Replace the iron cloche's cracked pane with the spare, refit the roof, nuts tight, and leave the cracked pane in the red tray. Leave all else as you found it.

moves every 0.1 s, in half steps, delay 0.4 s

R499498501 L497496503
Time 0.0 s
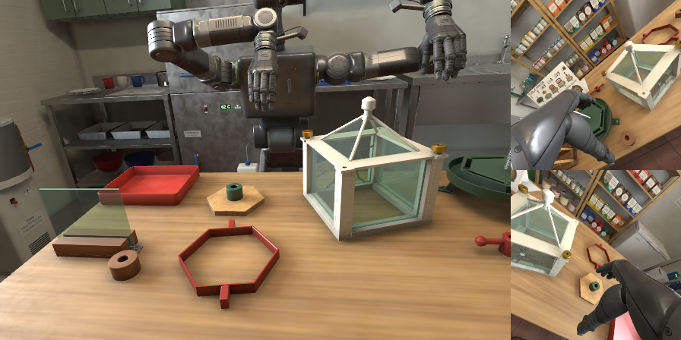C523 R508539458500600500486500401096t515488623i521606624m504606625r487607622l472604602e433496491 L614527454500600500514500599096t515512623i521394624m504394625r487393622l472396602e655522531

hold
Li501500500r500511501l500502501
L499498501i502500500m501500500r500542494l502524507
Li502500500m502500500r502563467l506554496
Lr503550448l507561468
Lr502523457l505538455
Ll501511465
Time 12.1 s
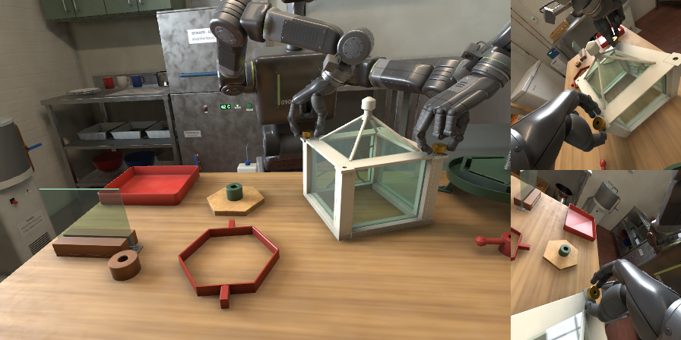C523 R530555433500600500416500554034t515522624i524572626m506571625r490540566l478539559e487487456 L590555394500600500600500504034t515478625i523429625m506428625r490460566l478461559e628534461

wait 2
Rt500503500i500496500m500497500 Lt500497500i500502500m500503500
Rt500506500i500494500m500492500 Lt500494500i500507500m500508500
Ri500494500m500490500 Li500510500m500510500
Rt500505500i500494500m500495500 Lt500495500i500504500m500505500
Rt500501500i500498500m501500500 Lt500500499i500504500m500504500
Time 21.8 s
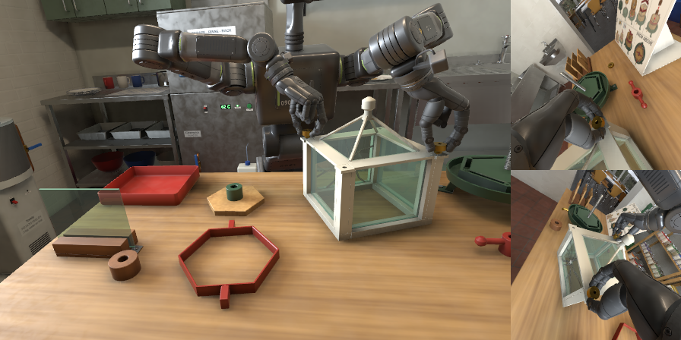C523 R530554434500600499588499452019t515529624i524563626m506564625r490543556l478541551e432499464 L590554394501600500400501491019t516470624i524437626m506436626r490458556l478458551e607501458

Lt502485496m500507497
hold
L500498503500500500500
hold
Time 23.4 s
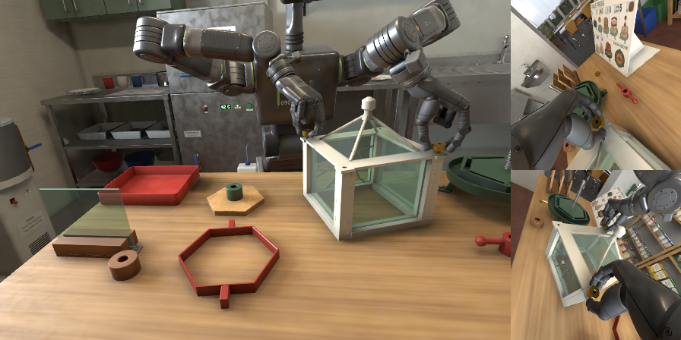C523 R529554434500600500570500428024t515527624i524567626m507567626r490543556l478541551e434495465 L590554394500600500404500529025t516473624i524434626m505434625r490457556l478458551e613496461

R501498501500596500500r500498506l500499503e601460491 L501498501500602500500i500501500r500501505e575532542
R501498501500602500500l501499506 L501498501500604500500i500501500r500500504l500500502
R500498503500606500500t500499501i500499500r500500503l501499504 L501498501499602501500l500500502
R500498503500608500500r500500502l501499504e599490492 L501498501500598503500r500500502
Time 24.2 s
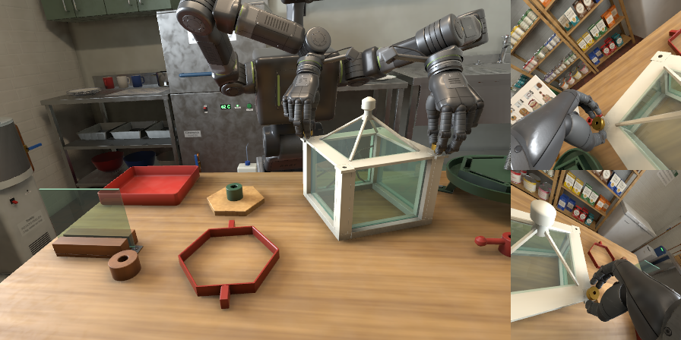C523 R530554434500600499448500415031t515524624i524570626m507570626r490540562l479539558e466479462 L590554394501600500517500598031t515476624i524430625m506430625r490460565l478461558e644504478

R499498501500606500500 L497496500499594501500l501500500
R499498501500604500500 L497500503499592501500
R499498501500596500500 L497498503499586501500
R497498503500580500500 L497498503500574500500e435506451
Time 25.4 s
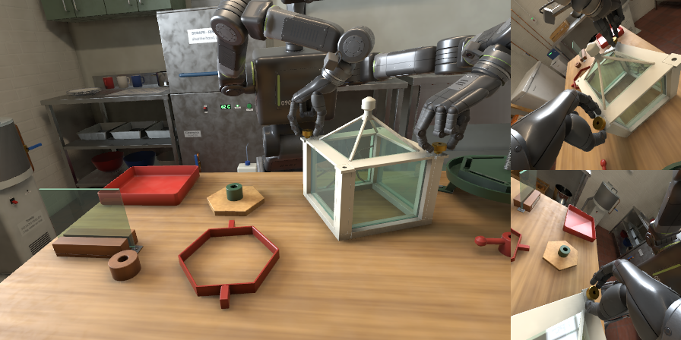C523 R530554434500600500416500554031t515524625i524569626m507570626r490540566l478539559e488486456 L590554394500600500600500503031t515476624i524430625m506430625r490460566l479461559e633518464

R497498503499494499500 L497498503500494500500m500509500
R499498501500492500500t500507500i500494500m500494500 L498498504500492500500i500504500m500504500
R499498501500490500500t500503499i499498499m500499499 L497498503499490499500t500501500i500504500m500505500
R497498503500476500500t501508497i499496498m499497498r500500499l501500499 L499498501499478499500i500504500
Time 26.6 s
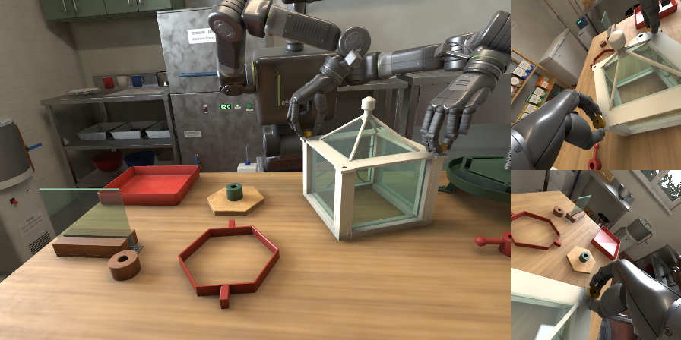C523 R530554434500600500400500498019t516530624i524564625m506564625r490540562l479539556e486484458 L591554394500600500585500552020t514471624i524435625m506437625r490460564l479461557e643516472

R499498501500394500500e416502507 L494496503500406500500r500500497l500500498
R497498500500396500500 L493496501499402499500e458450482
R497496500500398500500r500501499l500501498 L493496501499398499500r500499498l500499498
R497496500499402499500 L493494501500396497500
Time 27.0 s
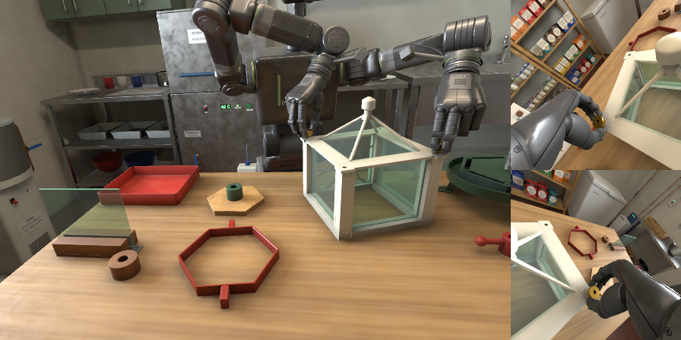C523 R530554434500600500421500438019t515530624i524564625m506564625r490540559l479540554e476480460 L591554394500600501547499588019t513470624i524436625m506437625r490460561l479460555e647508479

R499498501499406499500 L494496500501396499500e421470453
R499498501500408500500r499501499 L494496500501394499500t505486496r499499499l500499499
R499496501500408500500e422546513 L494494500501392499500e403486448
R499498501500410500500 L494496500501388499500
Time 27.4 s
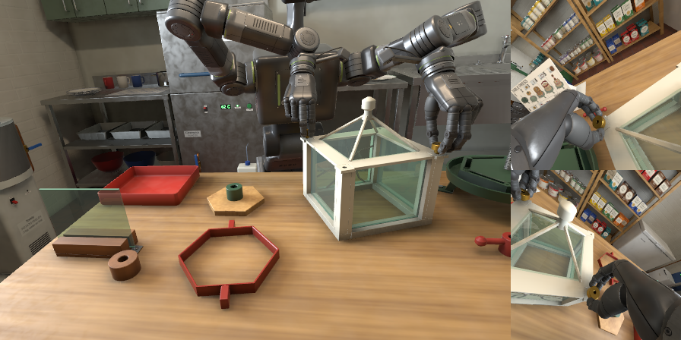C523 R530554434500600500490500400019t515530624i524563625m506564625r490541557l478541552e458482461 L591554394500600500474500597019t513470624i524436625m506437625r491460558l479459552e641499476

R499498501499412499500 L494496500500390497500t506485496r500499499
R499496501499420499500 L494496500500400497500e407518458
R499496501499434499500 L494496500500416500500
R500496500500460500500 L496496501500448500500
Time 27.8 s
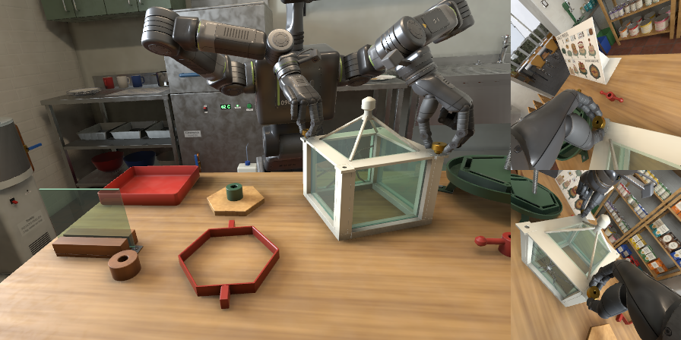C523 R530554434500600500544500410019t514530624i524563625m506564625r490542556l478542551e441491463 L590554394499600500422499563019t513471624i524436625m506438625r490459557l478458551e625495467

Re497502500 L497496500
Lt507486496r500499500
L497496500501500501500
hold
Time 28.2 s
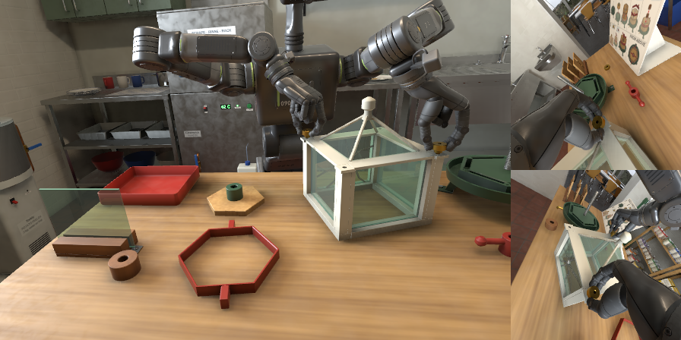C523 R529554434501600500586499449019t515530624i524564626m506564625r490542556l478542551e432500464 L590554394500600500400500495019t513470624i524436625m506437625r490458556l478458551e608498459

hold
L500498500500500500500
hold
hold
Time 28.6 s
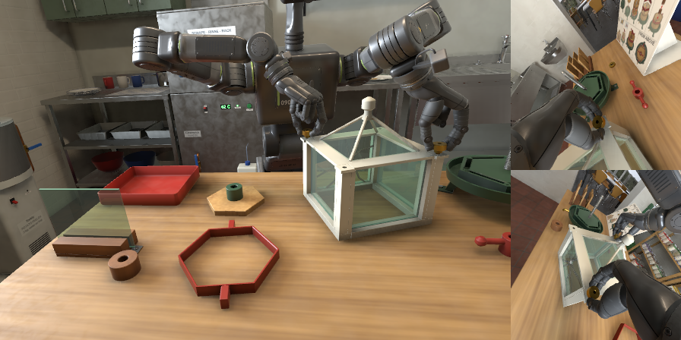C523 R529554434500600500588500452019t515530624i524564626m506564625r490542556l478542551e432501464 L590554394501600500400501491020t514471624i524436625m506437625r490457556l478458551e606498458

L500498500
Rt501509497i499495498m500496498r500501500 Lt504491498i499505499m499504499
R499498501500504500500t500502500i500499500m500499500r500501500 L497496500501504501500t501498500i500501500m500501500
R500498503500510500500t500499500i500501500m500501500r500499500 L497496500501514501500t500501500i500499500m500499500
R500498503500524500500t500499500i500502500m500502500r500499500 L497496500501530501500t500501500i500499500m501498500
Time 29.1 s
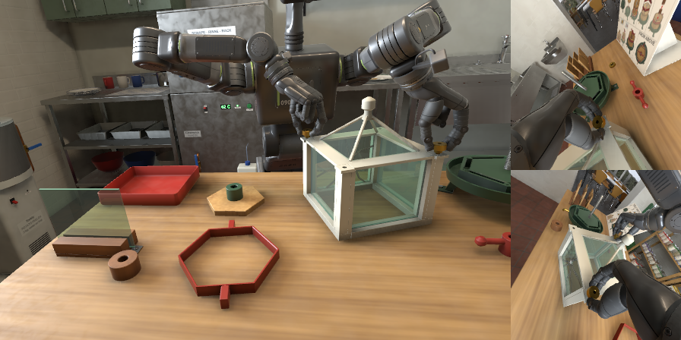C523 R529554434500600500588500452019t515530624i524564626m506564625r490542556l478542551e432501463 L590554394501600500400501491019t514471624i524436625m506437625r490457556l478458551e606499458

R500498503500542500500t500498500i500502500m500502500 L499496501501552501500t500502500i500498500m500498500
R500498503500564500500t500498500i500502500m500503500 L499496501501582501500t500502500i500497500m500498500e563480529
R501498504499580501500t500496500i499505500m500504500r500499502l500499502 L500496503500602500500t500503500m500498499
R503498503500588500500i499503500r500499504l500499503 L501496504499610501500e593486550
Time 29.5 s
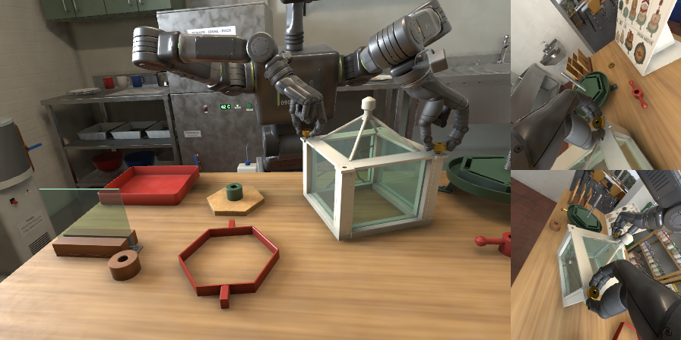C523 R529554434501600500586499449021t515528625i525565626m507565626r490542556l478542551e432500464 L590554394501600500400501494022t514472624i524435625m506436625r490457556l478458551e607498459

R503496503500592500500l501497504 L501498504499610501500
R501498501500592500500r500500506l501499505e588448489 L501498504500606500500m500499500r500502502l500501501
R501498501500592500500 L501498501500602500500t501501500r500501504l501502505
R501498501500598500500r500500504l500500503 L500498500501602501500i500499500m500499501r500503505l500501504e571532541
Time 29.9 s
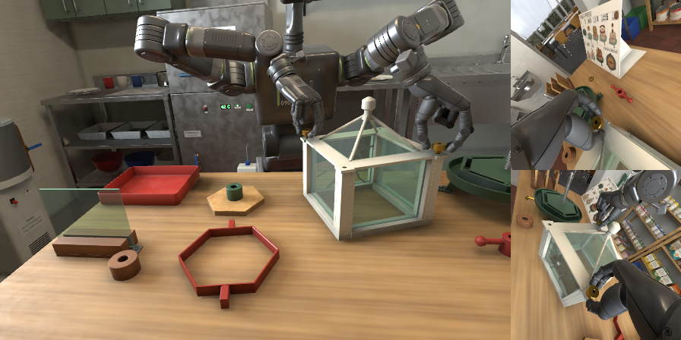C523 R529554434500600500560500420027t515526625i524568626m507568626r490541557l478541551e436493464 L590554394500600500410500543027t514474624i524432625m506432625r490457556l478458551e618495464

R500498503501602501500 L501498501501602501500r500501506l500501503
R500498503501606501500r500500502l500500502e604480494 L500498503499600501500l500500502
R500498503500608500500 L500498500499598501500r500499503
R500498503500608500500 L500498500499594501500r500500502l500500502
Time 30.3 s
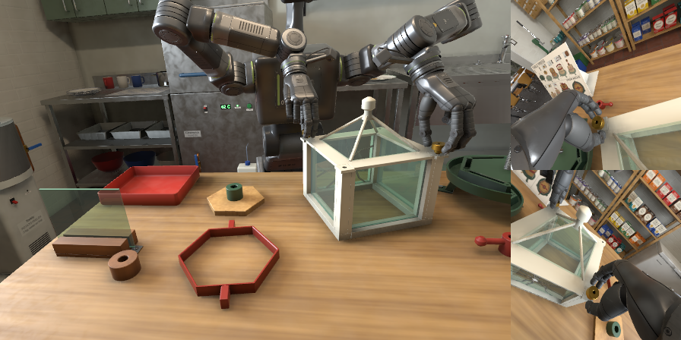C523 R529554434501600500502500400031t515524625i524570626m507570626r490540563l479539557e452483462 L590554394501600500462500593029t514476624i524431625m506431625r490459558l478459553e636497474

R499500501500608500500e575508493 L499496499501590501500r500500502
R496500501500606500500 L499498501500588500500l500500502
R499498501500608500500 L496498501500592500500e474536464
R499498501500608500500 L497498503499594501500
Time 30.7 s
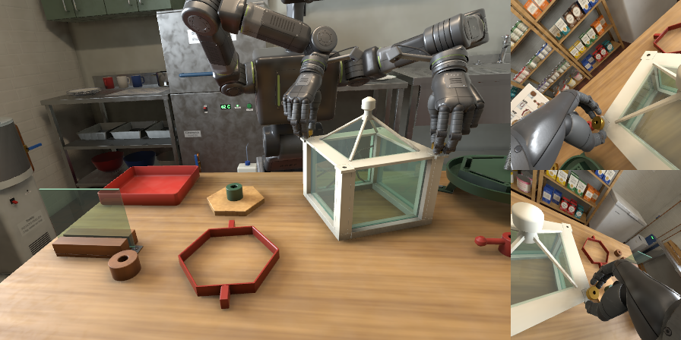C523 R530554434500600500436500424031t515524625i524570626m507570626r490540566l478539559e472479461 L590554394501600500530500595031t515476624i524430625m506431625r490460564l478460556e646505479

R499498501500602500500 L496498501499592501500
R496498501500590500500 L497498503500584500500l501501501
R497498503499570499500 L497498503500566500500
R497498503499540499500 L497496503500536500500
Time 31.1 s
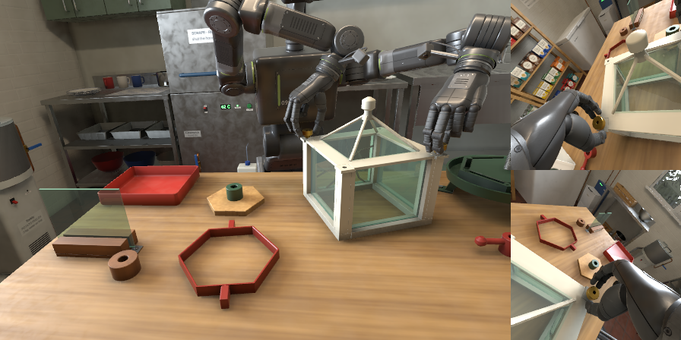C523 R530554434500600500401500487031t515524625i524570626m507570626r490541566l478539560e485482459 L590554394501600501579499561031t515476624i524430625m506431625r490460566l478460558e645513475

L498498504
L498496504499502499500
hold
L499498501
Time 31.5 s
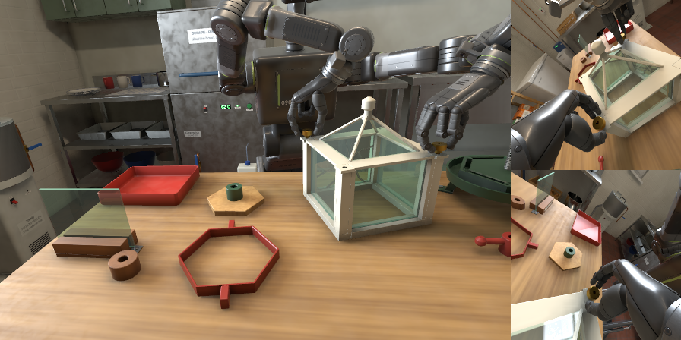C523 R530554434500600500410500543031t515524625i524570626m507570626r490541566l478539560e488486456 L590554394500600501599500513031t515476624i524430625m506431625r490460566l479461559e634518465

Rt500502500i500497500m500498500 Lt500499500i500502500m500502500e497494500
R499498501500498500500t500506500i500494500m500494500e506498503 L497498503500496500500t500496500i500505500m500505500
R497498503500494500500i500494500e506496503 L497496503500494500500i500505500m500505500
R497498503500492500500t500505500i500494500m500494500 L499496501500494500500t500496500i500505500m500505500
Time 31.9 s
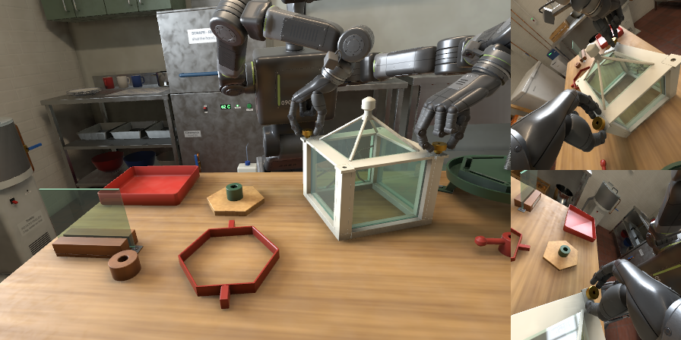C523 R530554434500600500415500553031t515524625i524570626m507570626r490541566l478539560e487486456 L590554394500600500600500503031t515476624i524430625m506431625r490460566l479461560e633518464

R497498503500492500500t500502499i500498499m500499499 L499496501500492500500t500499500i500501500m500501500
R499498501500480500500t501508497i499496498m500497498r500500499l501500499 L497498503500480500500t500495499i499502499m500503499r500500499l500500499
R499498501500462500500t501514496i499494498m499495498r500500497l501500497 L500498503500466500500t501489497i499505498m500505497r500500497l500500497
R497498503500434500500t501516496i499492498m499493498 L500498503499442499500t502485496i499506498m499507497
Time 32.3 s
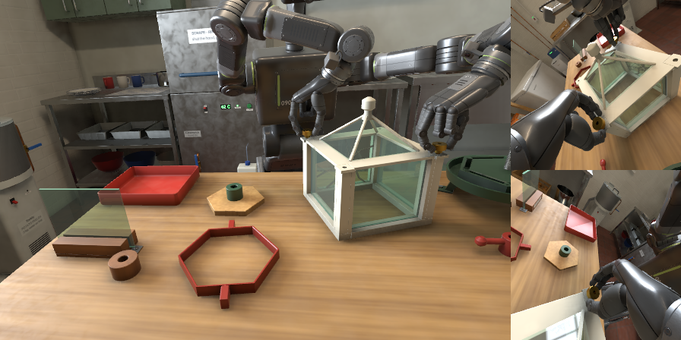C523 R530554434500600500414500552022t515528625i524565626m507566626r490541566l478539560e488486457 L590554394500600500600500505025t515474624i524434625m506435626r490460566l479461560e633517465

R497496503500412500500t501515496r500500497l501500497e485480511 L500496503499422499500r500500497l501500497e554480546
R497496503500398500500r500500497l500500498 L497496503500410500500t502486496i499508498m500507497r500500497l501499498
R497498503500394500500l500500498 L497496503500408500500m500507498l501499498
R497498503500392500500r500500497l500500498e450480511 L497496503500410500500t502487497r500500497l500500498e519456532
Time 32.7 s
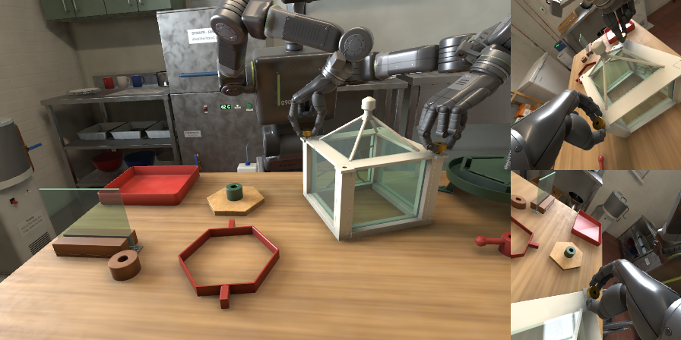C523 R530554434500600500408500539020t515529624i524564625m506564625r490541565l479540558e488485457 L590554394500600501598500518021t514472624i524437625m506437625r490460565l479461558e637517467

R497498503499392499500 L497496503500412500500l500500498
R497498503499392499500t500515496r500501497l500501498 L497496503500410500500m500507497r500500497l500500498
R497498503500394500500 L496496501500406500500
R499498501500394500500e411510507 L496498501500400500500e461450484
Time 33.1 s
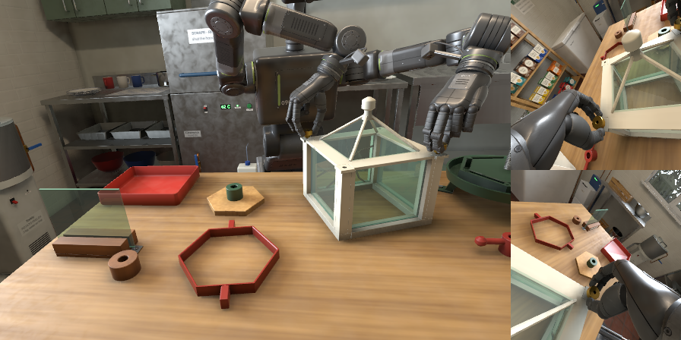C523 R530554434500600500403500475019t516529624i524564625m506563625r490540561l479540555e483481459 L590554394500600501573499568019t514471624i524437625m506437625r491460561l479460555e646512476

R497498500500398500500r500501498l500501498 L497498503500398500500t504487496r499499499l500499499
R496496501500402500500 L497496503501396499500
R497498503500406500500 L496498501501396499500e420466455
R499498501500408500500r499501499 L496498501501394499500r500499499l500499499
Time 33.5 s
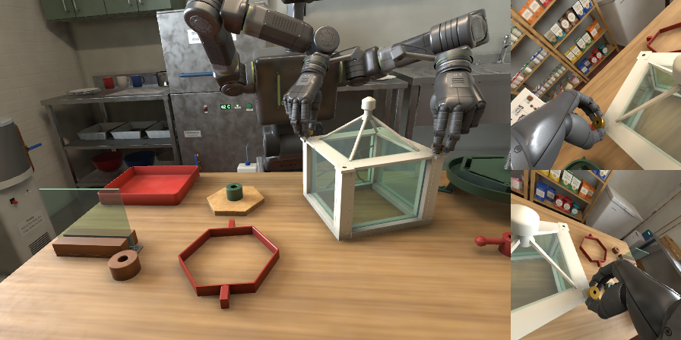C523 R530554434500600500446500416019t516530624i524564625m506563625r490541558l479540553e469480460 L590554394500600500520500598019t514471624i524437625m506437625r491460558l479460553e645503479

R499498501499408499500e417544514 L497496503501392499500
R499498501499410499500 L496498501501390499500
R499498501500410500500 L494498503501388499500t504486496i498507498r500499499e398510450
R499498501500420500500 L494498503501396499500
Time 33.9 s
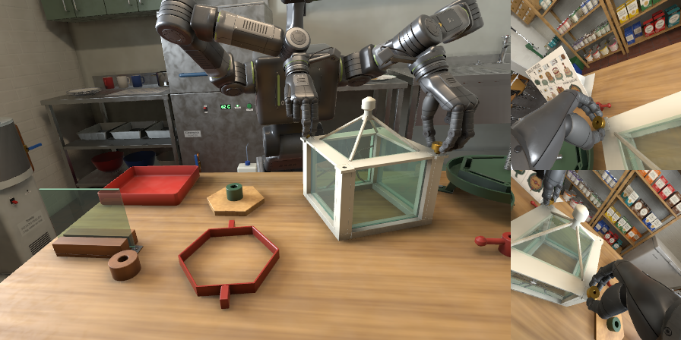C523 R530554434500600500511500401019t515530624i524564625m506564625r490542556l478541551e450485462 L590554394499600500453500588019t514471624i524437625m506437625r490459557l479459552e634495473

R499498501500432500500 L496498504503410500500
R500498500499456499500 L496498504503442500500
R500498500499478499500 L496498504501474501500
R499498501500494500500
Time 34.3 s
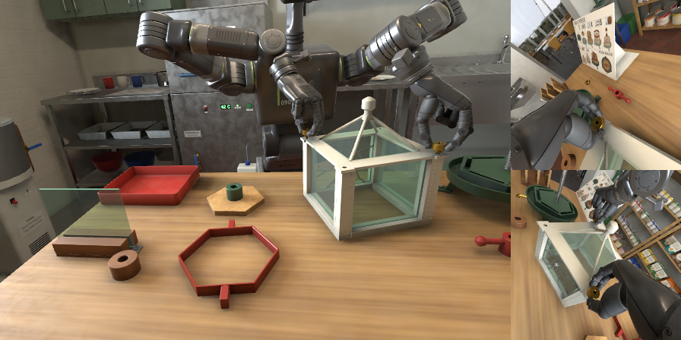C523 R530554434500600500567500426019t515530624i524564625m506564625r490542556l478541551e436494464 L590554394500600499406500534019t514471624i524437625m506437625r490458556l478458551e616494464

hold
hold
R500498503500504500500t500509498i499495499m500496499 L497498503503502500500t502492498i499505499m500504499
R500498503500508500500t500502500i500499500m500499500 L497498503503508500500t500499500i500501500m500501500
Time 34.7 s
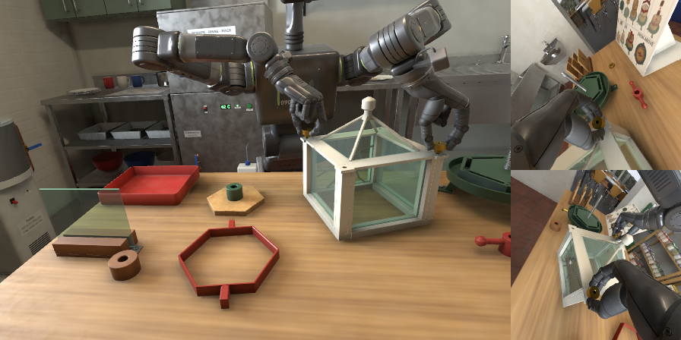C523 R529554434501600500588499452019t515530624i524564626m506564625r490542556l478541551e432500464 L590554394501600499400501491019t514471624i524437625m506437625r490458556l478458551e606497459

R500498503500520500500t500499500i500501500m500501500 L497498503501526501500t500501500i500499500m500499500
R499498501500534500500t500499500i500502500m500501500 L497498503501546501500t500502500i500499500m500499500e533482518
R500498503499556501500t500498500i500502500m500502500 L499498501500574500500t500502500i500499500m500498500
R500498503500576500500t500497500i500502500m500503500 L501498501500594500500t500503500i500498500m500498500e576476541
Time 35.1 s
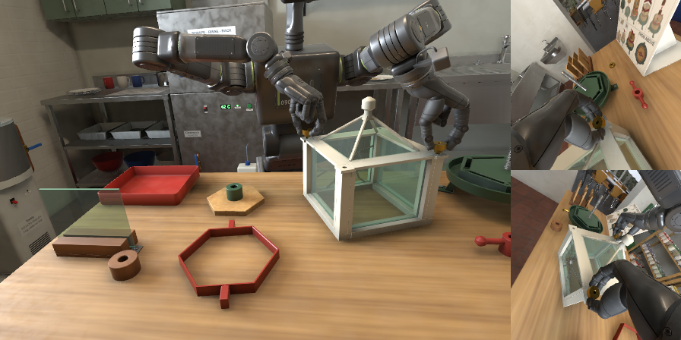C523 R529554434500600500588500452019t515530624i524564626m506564625r490542556l478541551e432500464 L590554394500600499400500491019t515471624i524437625m506437625r490458556l478458551e606497459

R503498503500588500500t500496500i499504500m500504500r500499502l500499501 L500498503500608503500i500497499m500497499
R503498503500590500500i499504499m500503499r500499504l500499503e574444491 L501498504500610503500
R503498503500592500500i499502500r501497505l501497504 L501496501499608501500i500499500
R501498501500592500500m501501500r500499506l501499505 L501498501500604500500i500499500m500499500r500501502l500501501e579520544
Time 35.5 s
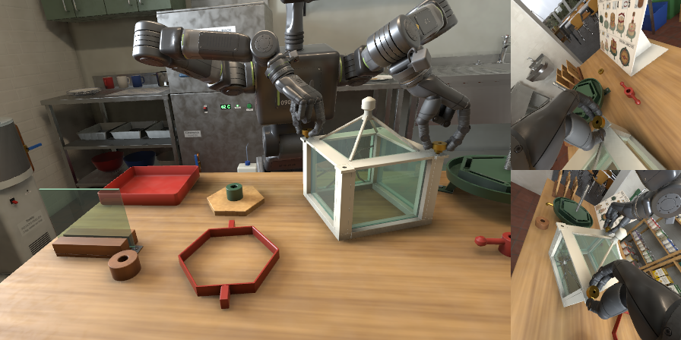C523 R529554434500600500574500433023t515528625i525567626m506566626r490542556l478541551e433496464 L590554394501600500402501521024t515473624i524434626m506434626r490458556l478458551e612494462

R500498500500598500500i500499500e601460491 L501498501500604500500t500501500r500501504l500501504
R500498500501600501500r500501503l500500503 L501498501499602501500l500501503
R500496503500604500500r500500502 L501496501499600501500r500501506l501501505
R501498504500608500500r500500502l500500502e599488492 L501498501499598501500l500500503
